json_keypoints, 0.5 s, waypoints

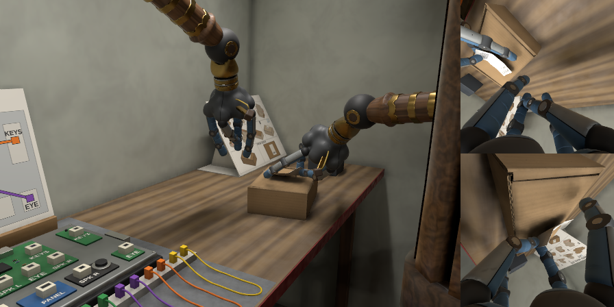R 592 -287 107, 74 -7 -67, 67 -6 74, 0, tips 0 -7 177, 115 0 177, 0 7 178, -126 0 173. L 654 -92 177, 21 -27 -94, -58 74 -34, 0, tips 0 -27 161, 32 -5 189, -1 -35 190, -32 -3 189. Base. Camera -225 484 401, 82 -53 -22, -54 -84 1
{"right": {"points": [503.0, -279.2, 187.6, 585.1, -286.8, 99.8, 598.4, -288.0, 114.6], "thumb": [0.0, -7.5, 177.3], "index": [115.3, 0.0, 177.1], "middle": [0.5, 6.7, 177.6], "ring": [-126.5, 0.3, 172.7]}, "left": {"points": [628.5, -59.5, 289.7, 648.1, -84.3, 173.5, 659.8, -99.1, 180.3], "thumb": [0.0, -26.7, 161.2], "index": [32.0, -4.8, 189.1], "middle": [-1.3, -34.9, 189.9], "ring": [-31.9, -3.1, 189.1]}, "base": [0.0, 0.0, 0.000]}

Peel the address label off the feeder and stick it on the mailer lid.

{"right": {"points": [503.9, -292.0, 186.7, 586.1, -291.5, 98.6, 599.6, -291.4, 113.5], "thumb": [1.0, 5.6, 169.1], "index": [115.2, 0.0, 177.2], "middle": [-1.5, -12.5, 164.6], "ring": [-128.7, 0.3, 171.3]}, "left": {"points": [659.3, -157.3, 270.8, 679.2, -181.9, 154.6, 690.8, -196.7, 161.4], "thumb": [0.0, -27.7, 160.3], "middle": [-1.3, -33.0, 189.5], "ring": [-31.9, -3.2, 189.1]}, "base": [-0.1, 0.1, 0.000]}
